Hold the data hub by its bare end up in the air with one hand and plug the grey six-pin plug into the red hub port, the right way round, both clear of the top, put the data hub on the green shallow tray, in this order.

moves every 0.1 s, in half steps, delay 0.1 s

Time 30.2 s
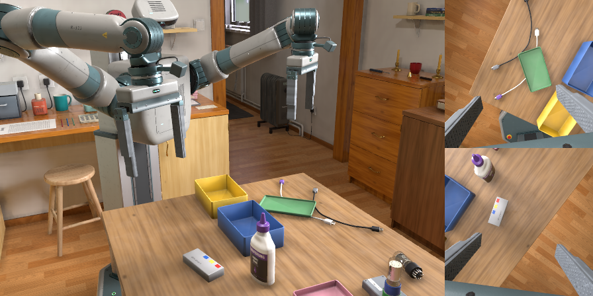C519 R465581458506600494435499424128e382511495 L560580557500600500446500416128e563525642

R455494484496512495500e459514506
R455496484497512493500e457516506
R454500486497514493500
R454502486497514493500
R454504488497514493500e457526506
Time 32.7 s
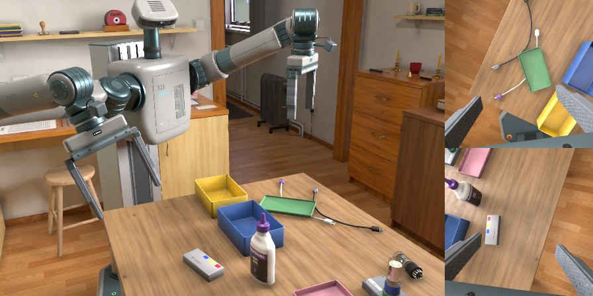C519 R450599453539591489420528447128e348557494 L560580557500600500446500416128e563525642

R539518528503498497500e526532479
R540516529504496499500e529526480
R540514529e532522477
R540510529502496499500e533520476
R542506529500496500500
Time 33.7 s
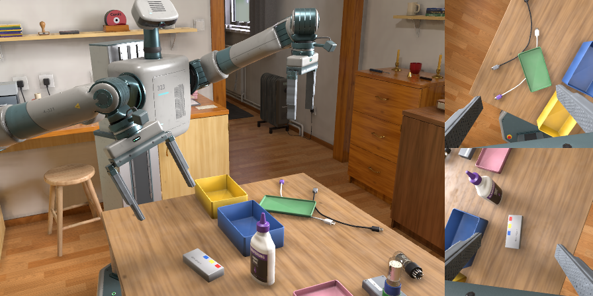C519 R469606465541591493423530444128e361567485 L560580557500600500446500416128e563525642

R539492532493494505500e546488481
R535490529493496505500e542484481 Le499502496
R527488526495496504500e536480488
R522486522493496505500e530482488
R519486520493496505500e530480490
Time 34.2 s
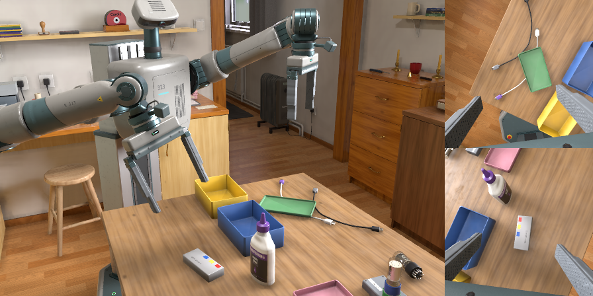C519 R477605470538592491424525440128e369565482 L560580557500600500446500416128e563525642

R518486519493498505500e529476491
R517484517491498506500e527474491
R512484514491498506500e527472493
R510484513491498506500e526476494
R507484512491500506500e522472496
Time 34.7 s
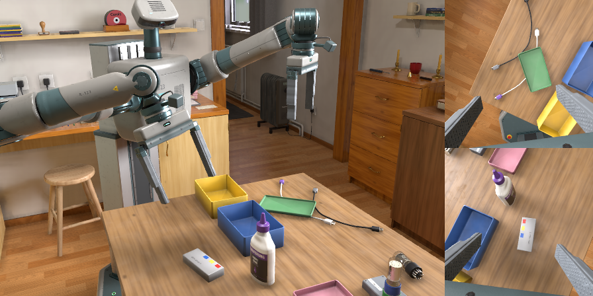C519 R481602474534593486424519437128e375559480 L560580557500600500446500416128e563525642

R506482510491500506500e520472496
R504482509491500506500e521468498
R501484508493502505500e517472500
R499484507493502505500e513470501
R498484505493502505500e513472501
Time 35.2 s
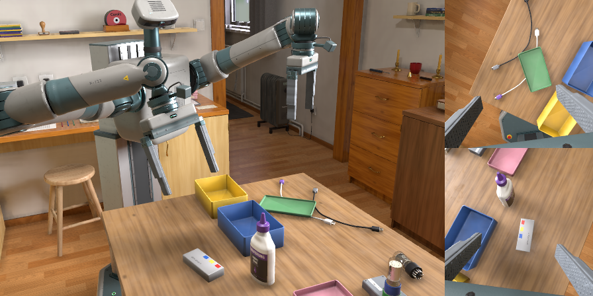C519 R482599475530593480424511436128e379553479 L560580557500600500446500416128e563525642

R497484503491502504500e513476501
R497486503493502503500e512478502
R497486503493502503500e507480501
R497486503494500502500e510480503
R496486501495500504500e507480501
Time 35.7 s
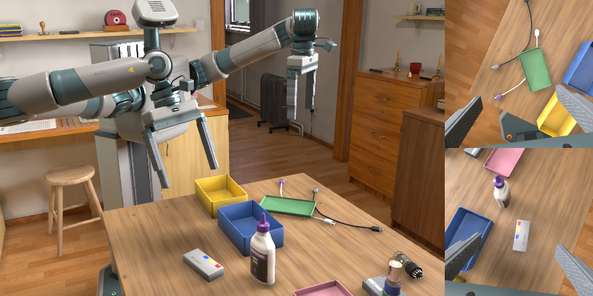C519 R482596476527593474422505437128e381548480 L560580557500600500446500416128e563525642

R494490502495502504500e507482501
R496490501494502502500e507484501
R496492501e505488502
R496490501496502501500
hold
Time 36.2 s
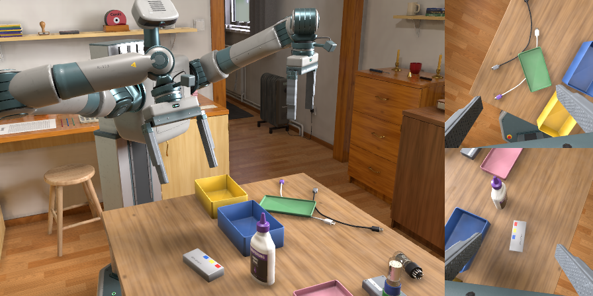C519 R481594475525592471422501438128e381544480 L560580557500600500446500416128e563525642

hold
R499496503498500501500
hold
hold
hold
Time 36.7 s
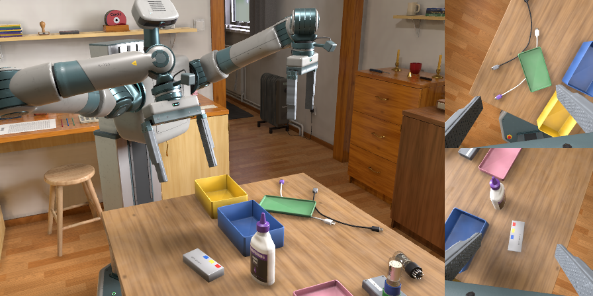C519 R481593475524592469421500438128e382543480 L560580557500600500446500416128e563525642

hold
R498496505
R498494505
hold
R500496504
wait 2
R499500503500500500491 L500498504500492500500
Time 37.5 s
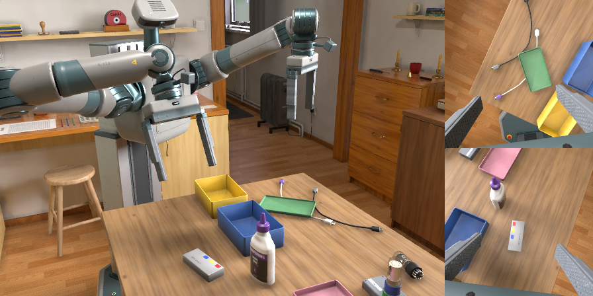C519 R480593476524592469421500438128e382543480 L560580557500600500446500416128e563525642

R498518505 L500498504500454500500
R498540505500500500492 L499498503500412500500
R496570506 L499498503500382500500
R496594506500500500491e495534493 L499502503499378498490
R496608506e500534494 L505514507503406497500
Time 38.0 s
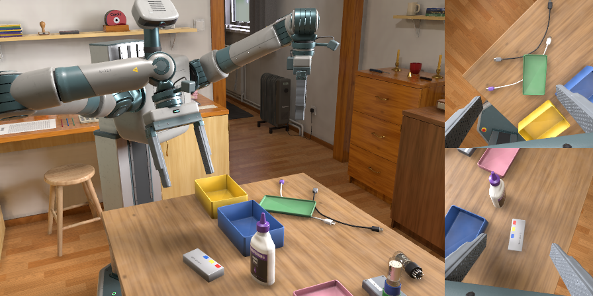C519 R480599476524592469421500438110e381546480 L560580557500600501488500401128e562523642

R496610506500500500491e499540492 L512530508509440494485
R498610505e505540491 L520554513513460495500
R499610503499500498492 L526572516517464493490
R502604499 L529582519516464491500
R504592499499498498491 L529584519517462489490e497530467
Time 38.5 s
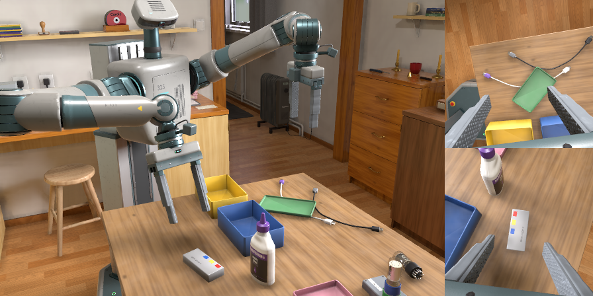C519 R480622477524592469421500438084e381554478 L562587559502600507538505408098e561523639

R504572499e514528492 L527584519516462487500e496532463
R504554499 L525584520516464487490e495534461
R502530499 L527584519516464485500
L525586520516464485490
R499500503500500500500 L525584520515464483500
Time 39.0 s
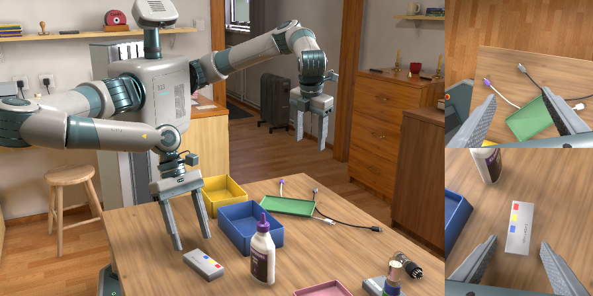C519 R481641475524592469422500438075e384560477 L569609563507597523566513426078e561530632

L523584521514464481491
L522584522514464481500
L522586522513464480490
L517580521513466480500
L514572518513468478490
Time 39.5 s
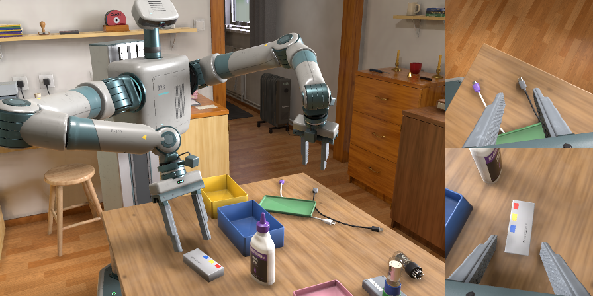C519 R481642476524592469422500438075e384560477 L574627566510593535584511447049e560541624

L509558516512470480500
L505542513510474481500
L504522509
L500510506
hold
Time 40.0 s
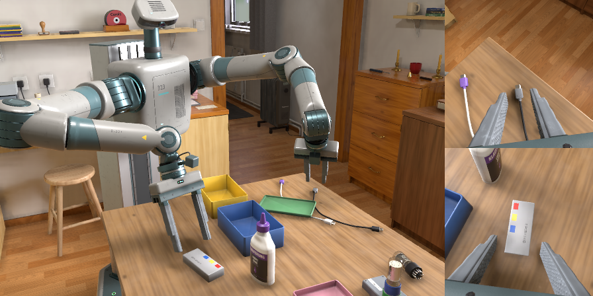C519 R481642475524592469422500438075e384560477 L577641570514587548595500470039e557550617

hold
hold
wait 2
L500496504
L498494505
hold
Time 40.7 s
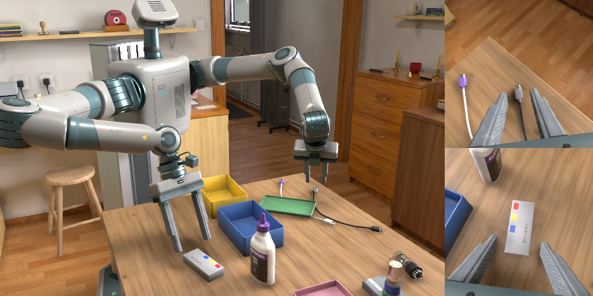C519 R481642475524592469422500438075e384560477 L577642570515587548596500470039e557551617

hold
hold
R504522499 L499526509500498500500
R508546493 L501550514e502532495
R508554493500502500500e521526494 L503558518502498499500e502538495
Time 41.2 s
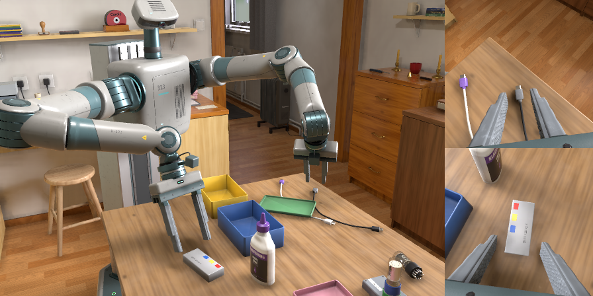C519 R481642475525592469422500438075e384560477 L577642570515587547596500471039e558551617

R506544493 L503546514e500530496
R502526499 L500528511e498518494
R500510500 L499512507e498510494
R501502502 Le499508496
hold
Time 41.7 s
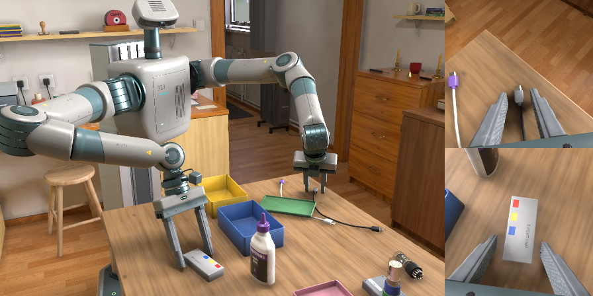C519 R482652474524592469421500439075e387564476 L577652573515586549596500472039e558556616

hold
R499498503500500500460 L501500502500500500460
R499496503500500500460
R499496503500500500460
R501496502500500500490
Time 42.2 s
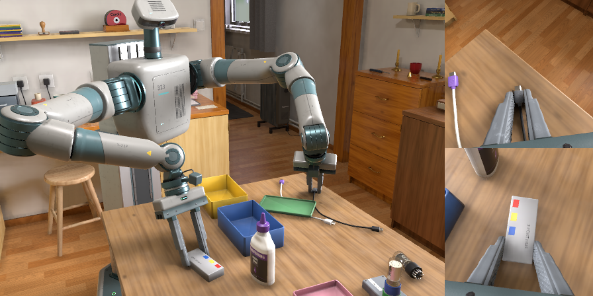C519 R482652474524592469421500439048e387564476 L577652573515586549596500472018e558556616

R501496502500500500490
R499498503500500500490
hold
hold
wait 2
R501476504500496500500 L512496504500498500500
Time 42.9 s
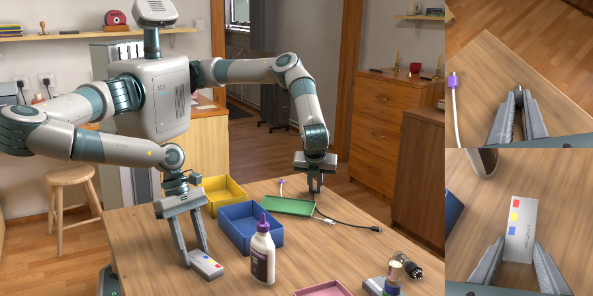C519 R482652474524592469421500439047e387564476 L577652573515586549596500472015e558556616

R505452507500490500500 L529494503500496500500
R512424513498478501500 L550492502500492500500
R516410519498468501500 L564490498498490501500
R526412526499462503500 L559474492499498498500
R532424532502458506500 L544458487499508498500
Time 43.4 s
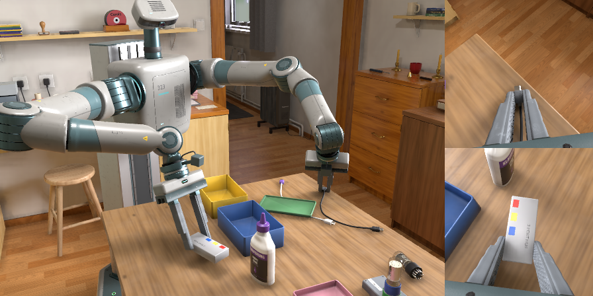C519 R484639476528592473431500428047e384561477 L587651572511586549597501477015e558559616

R540440536502456506500 L521446487499518498500
R543450539502454506500 L503444490499524498500
R548460539500454506500e547468494 L486448493499528498500
R554466539500454504500 L474452495500528500500
R564472537500454504500 L468458496501528502500
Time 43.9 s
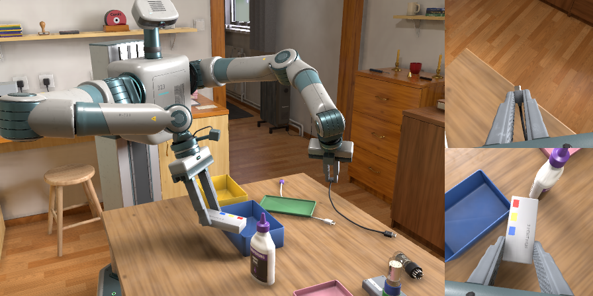C519 R494627483531594485461498408047e389556476 L589640569520586546592499461015e557553616

R572476534500456504500 L461462494501528502500
R584478531500456504500 L456466492500528500500
R590478531499456503500 L453468491500528500500
R594482531499454503500e603476504 L452470489500526500500
R594482531498454501500e600478508 L452474489501526502500
